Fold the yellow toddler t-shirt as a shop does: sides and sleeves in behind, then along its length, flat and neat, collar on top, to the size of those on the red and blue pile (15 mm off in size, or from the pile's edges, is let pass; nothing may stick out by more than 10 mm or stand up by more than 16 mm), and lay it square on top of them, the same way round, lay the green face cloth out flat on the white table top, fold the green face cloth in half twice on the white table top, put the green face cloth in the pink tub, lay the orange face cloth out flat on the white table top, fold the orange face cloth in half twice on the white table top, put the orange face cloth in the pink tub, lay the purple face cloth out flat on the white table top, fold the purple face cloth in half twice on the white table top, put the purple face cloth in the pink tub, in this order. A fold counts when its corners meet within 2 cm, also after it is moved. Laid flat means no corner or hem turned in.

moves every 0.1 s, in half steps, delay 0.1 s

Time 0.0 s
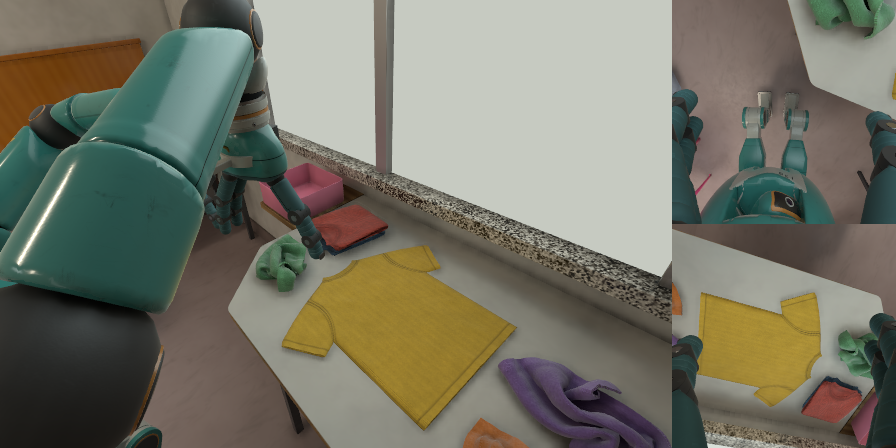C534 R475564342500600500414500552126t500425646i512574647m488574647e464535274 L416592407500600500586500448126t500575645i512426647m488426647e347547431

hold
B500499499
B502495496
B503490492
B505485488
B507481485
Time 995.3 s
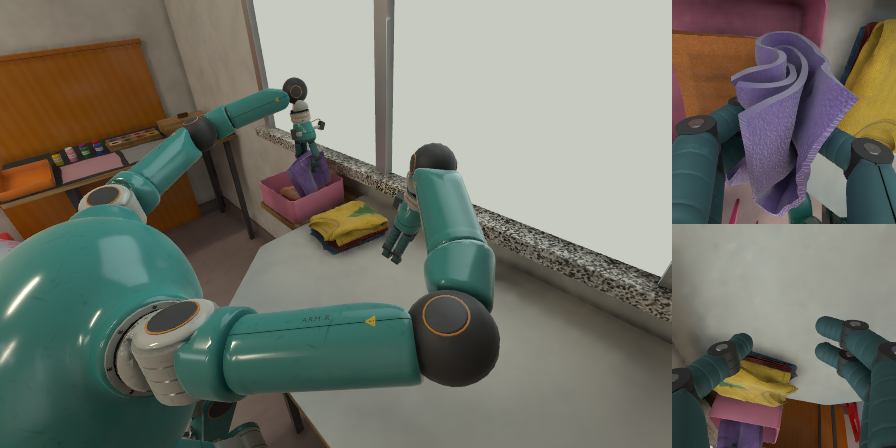C534 R528616397487595530435515425049t500466645i512532647m488533647e524574306 L471613502510599489563485424007t500512644i512488646m488488646e399573482

L495518507496502497500
L492520509495500495500
L492520511495500495500
L490522510493500495500
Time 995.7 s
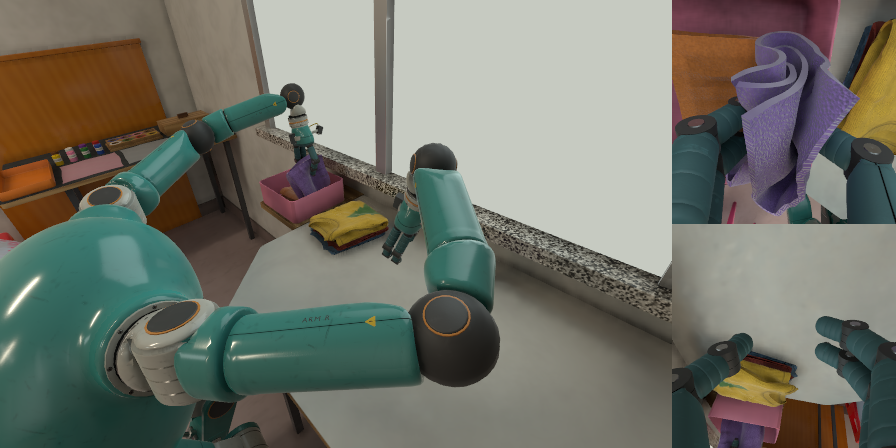C534 R528616397487595530435515425049t500466645i512532647m488533647e524574306 L470618503512598485563481425007t500512644i512488646m488488646e396575484

L490522510491500494500
L489522512491500492500
L489520514491500492500
L487520514491500494500
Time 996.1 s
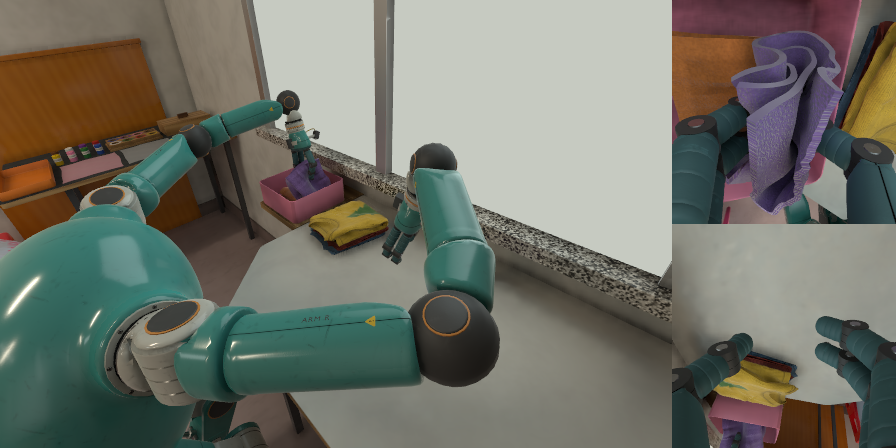C534 R528616397487595530435515425049t500466645i512532647m488533647e524574306 L467622506517596479561473426007t500512644i512488646m488488646e392579485

L489520514491500492500
L489518514489500492500
L487516514489500492500
L487514514491500492500
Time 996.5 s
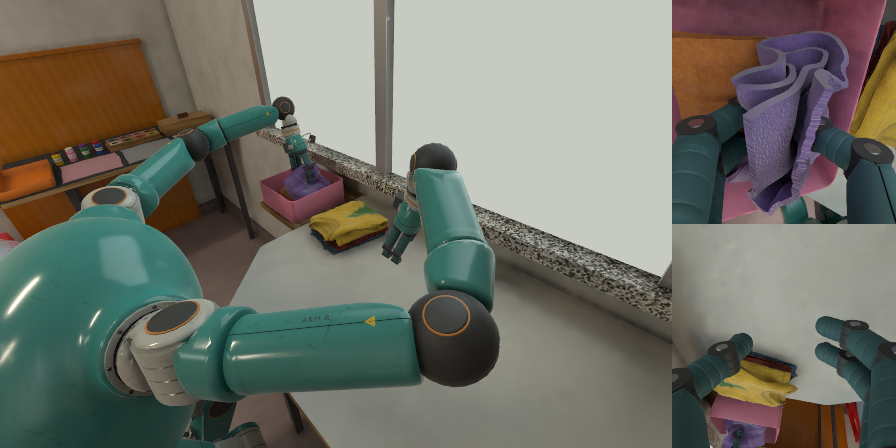C534 R528616397487595530435515425049t500466645i512532647m488533647e524574306 L465626508523593472559464428007t500512644i512488646m488488646e389582487

L487514514491500492500
L489512512491500492500
L491512513491500494500
L492508511491500494500
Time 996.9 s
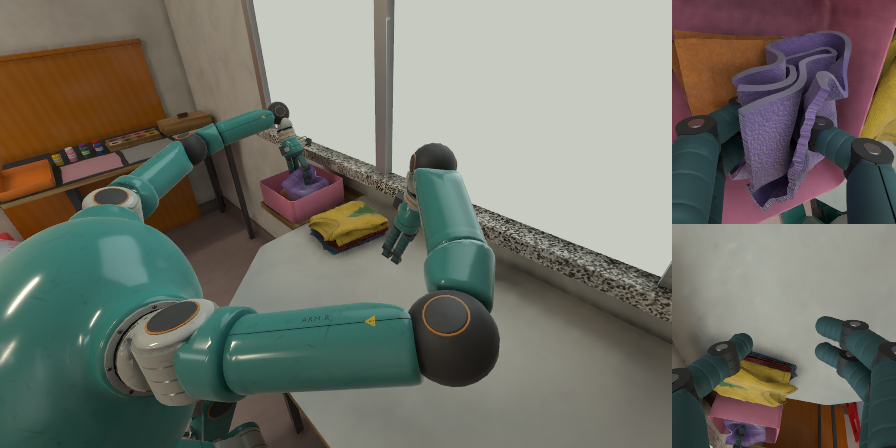C534 R528616397487595530435515425049t500466645i512532647m488533647e524574306 L462629511528590467557456431007t500512644i512488646m488488646e386585487

L492508509493500495500
L492506509495500495500
L495504507495500497500
hold
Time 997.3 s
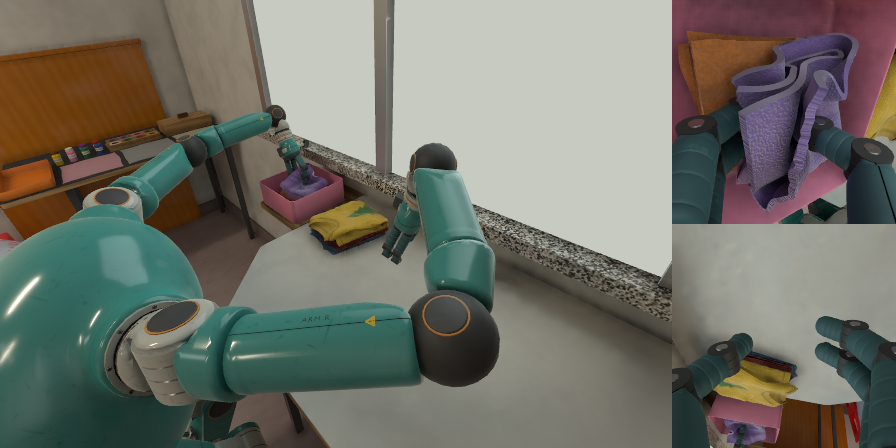C534 R528616397487595530435515425049t500466645i512532647m488533647e524574306 L461630513532587462555450433007t500512644i512488646m488488646e386587488

hold
hold
L497498504511500508500
L497498505521500516500t500495498i500505498m500505498
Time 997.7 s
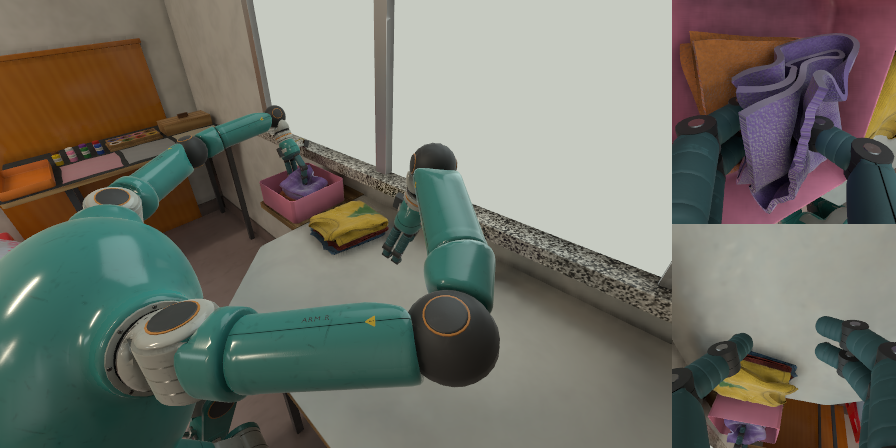C534 R528616397487595530435515425049t500466645i512532647m488533647e524574306 L461631513531587462556451433007t500512644i512488646m488488646e386587488

L497498504521500516500t500501500i500499500m500499500
L497498504516500511500t500507502i500494501m500494501
L497500505513500509500t500509502i500493501m500493501
L497500504511500508500i500494500m500494500
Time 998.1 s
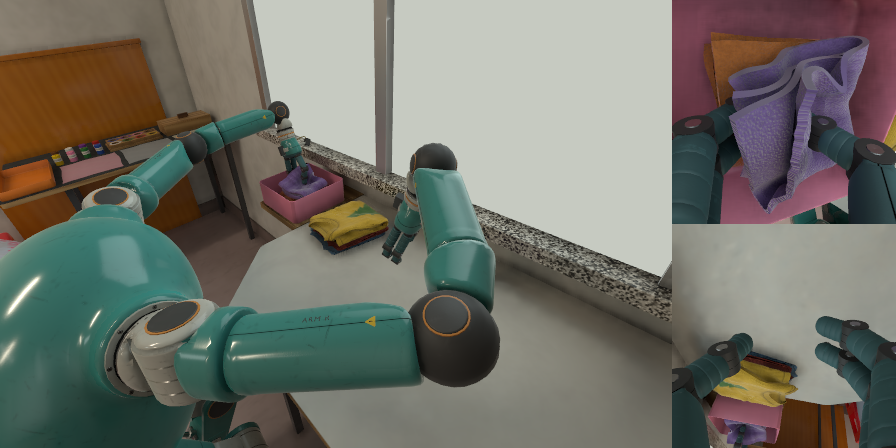C534 R528616397487595530435515425049t500466645i512532647m488533647e524574306 L460630515521594474560467427015t500516645i512484647m488484647e387584487

L498502502511500508500t500508500i500494500m500494500
L498500502509500508500t500503500i500497500m500497500
L497500504507500507500t500504500i500496500m500496500
L497500504507500505500i500496500m500496500
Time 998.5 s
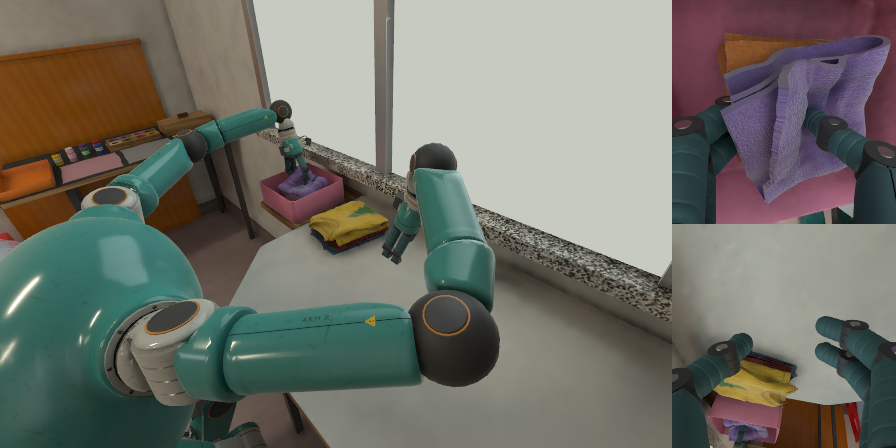C534 R528616397487595530435515425049t500466645i512532647m488533647e524574306 L459630515516597481562475425028t500524646i512478647m488478647e387583487

L497500504507500505500t500504500i500495500m500495500
L497500504507500505500m500497500
L497500504507500505500t500504500i500496500m500496500e500488498
L497498504507500505500
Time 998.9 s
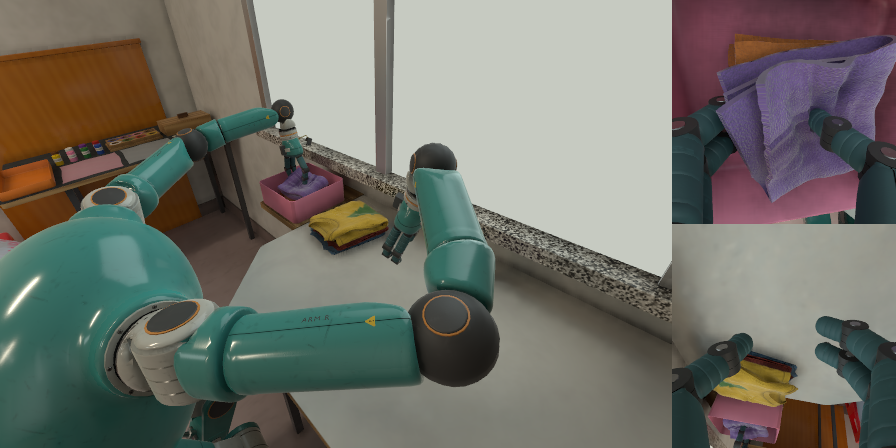C534 R528616397487595530435515425049t500466645i512532647m488533647e524574306 L458631516511598486563482424037t500528646i512474647m488474647e388582487

L497498504505500505500t500505500i500495500m500495500
L497500504505500505500t500503500i500497500m500497500
L497498504505500505500t500505500i500495500m500495500
L497498504505500503500t500503500i500497500m500497500
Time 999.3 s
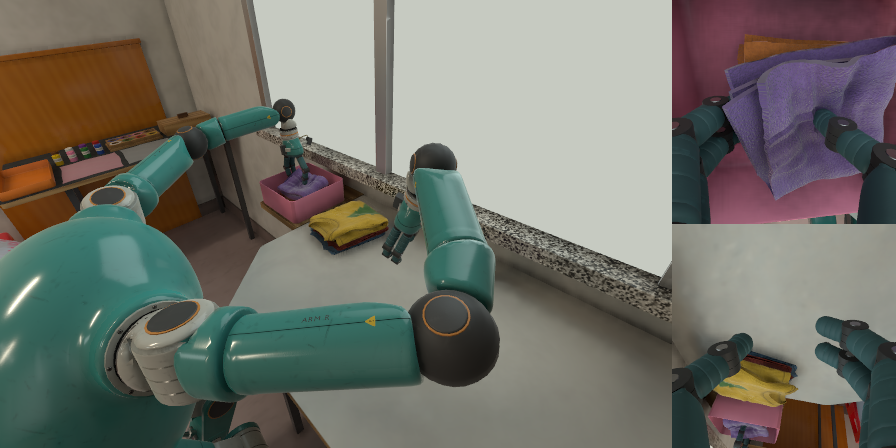C534 R528616397487595530435515425049t500466645i512532647m488533647e524574306 L457630517508599490563488424045t500532646i512469647m488469647e389580486

L497498504505500503500t500505500i500495500m500495500
L497498504505500503500m500496500
L498500502504500503500
hold
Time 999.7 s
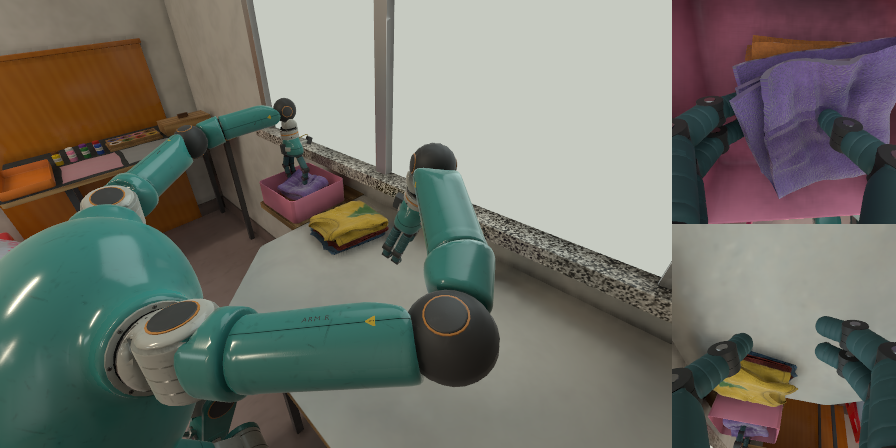C534 R528616397487595530435515425049t500466645i512532647m488533647e524574306 L457630518505600494563492423055t500537646i512465647m488465647e389579486

hold
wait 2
L500500500500496500500t500501500i500499500m500499500
L498500500500494500500t500502500i500498500m500498500
L498500500500492500500
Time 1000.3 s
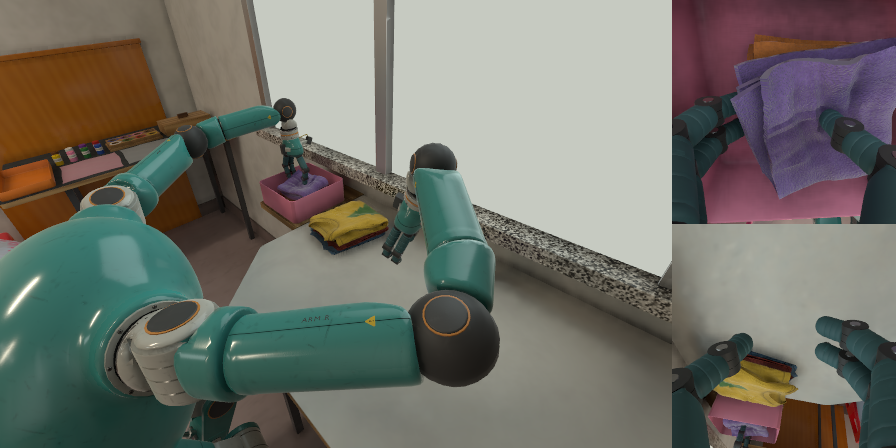C534 R528616397487595530435515425049t500466645i512532647m488533647e524574306 L457630518505600495564493424056t500537646i512464647m488464647e389579486

L496500499500490500500i500498500
L496500499498490500500
L496500497498488500500t500502500i500498500m500498500
L495500497500486500500
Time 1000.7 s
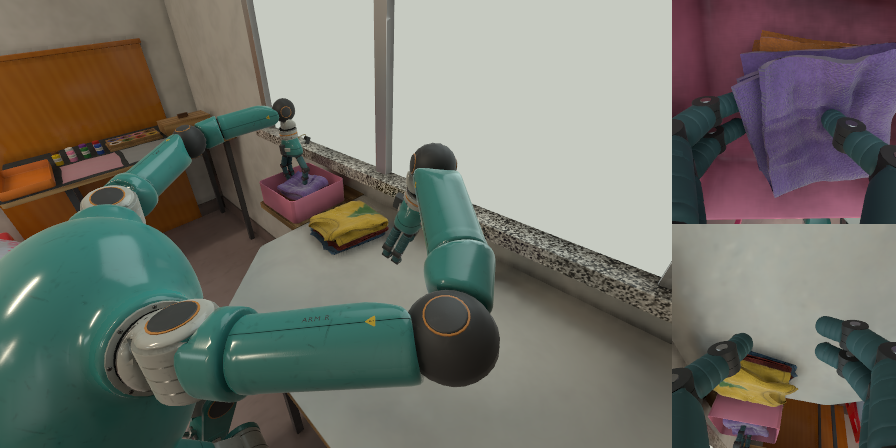C534 R528616397487595530435515425049t500466645i512532647m488533647e524574306 L456630518505600495569492428059t500539646i512462647m488462647e388579487

L495500497502486502500t500503500i500497500m500497500
L492500498502486502500i500498500
L495500497502486502500t500502500i500498500m500498500
L496500499504486503500
